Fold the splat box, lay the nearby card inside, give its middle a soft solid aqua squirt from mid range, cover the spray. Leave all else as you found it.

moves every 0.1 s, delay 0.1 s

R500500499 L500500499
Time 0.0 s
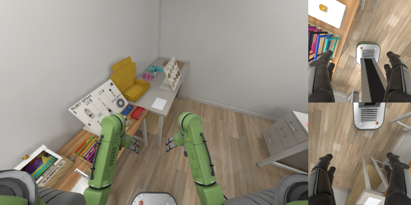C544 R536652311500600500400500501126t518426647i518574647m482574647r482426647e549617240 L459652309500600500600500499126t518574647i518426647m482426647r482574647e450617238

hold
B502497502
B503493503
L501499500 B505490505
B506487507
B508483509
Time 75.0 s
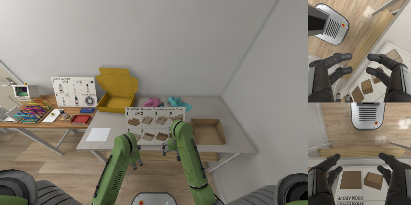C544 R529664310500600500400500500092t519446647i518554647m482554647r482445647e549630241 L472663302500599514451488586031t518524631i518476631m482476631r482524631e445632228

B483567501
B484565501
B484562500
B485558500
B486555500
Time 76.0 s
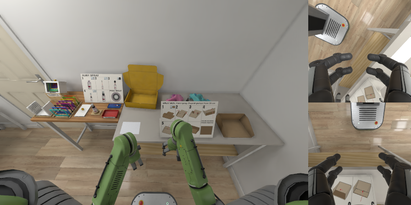C544 R530664310500600500400500500092t519446647i518554647m482554647r482445647e550630241 L472663302501599514451488586031t518524631i518476631m482476631r482524631e446632228

B493529501
B494524500
B495519500
B496513500
B498507500
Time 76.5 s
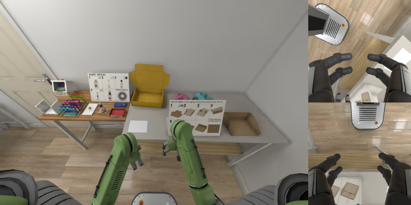C544 R530664310500600500400500500092t519446647i518554647m482554647r482445647e550630241 L472663302500599514451488586031t518524631i518476631m482476631r482524631e446632228

hold
hold
hold
Lt500504504i500496504m500496504r500504504
Lt500517513i500482513m500483513r500518513
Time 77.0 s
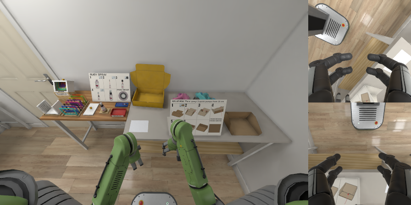C544 R529664310500600500400500500092t519446647i518554647m482554647r482445647e549630241 L472663302500599514451488586031t518524631i518476631m482476631r482524631e445632228

Lt500534516i500464516m500465516r500536516
Lt500540511i500462511m500462511r500538511
Lt500529503i500469503m500469503r500530503
Lt500516499i500483499m500483499r500516499
hold
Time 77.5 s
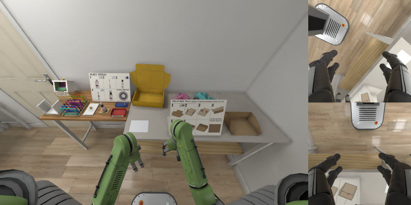C544 R530664310500600500400500500092t519446647i518554647m482554647r482445647e549630241 L472663302500599514451488586118t518567648i518433648m482433648r482567648e445632228

hold
R507499511 L500497513499503500500t501498500i500502500m500502500r500499500
R514498522 L501495526498507500500t501490500i500508500m500508500r500493500
R518498529 L502496536498509501500t500488500i500512500m500512500r500489500
R519499529 L502498539498509501500t500490499i500511499m500510499r500490499
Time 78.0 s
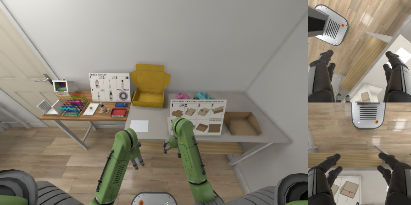C544 R532664315500600500400500500092t519446647i518554647m482554647r482445647e549629245 L472662308501599512455489589124t519569647i518430647m482429647r482571647e448631234

R519498528 L502499540498509501500t500494499i500510499m500510499r500490499
R519497526 L502499539499509500500t500495500i500511500m500511500r500490500
R520497523 L501499537499509500500t500495500i500512500m500512500r500488500
R521497521 L501498537499509501500t500494500i500512500m500512500r500488500
R524498520 L502498538499510501500t500493500i500512500m500511500r500489500
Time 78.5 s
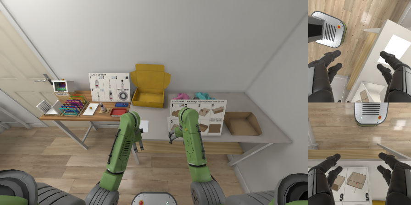C544 R543663329499600500400499500092t519446647i518554647m482554647r482445647e548627258 L473662329501600507472494596089t519555647i518450647m482450647r482551647e454627257

R527497519 L502499539499510500500t500492500i500512500m500512500r500488500
R528497517 L501499539498509500500t500492500i500512500m500512500r500488500
R529498515 L501499538499509501500t500491500i500512500m500512500r500488500
R530498513 L502500537499509501500t500491500i500511500m500511500r500488500
R528497512 L501502535499508500500t500490500i500505500m500505500r500495500
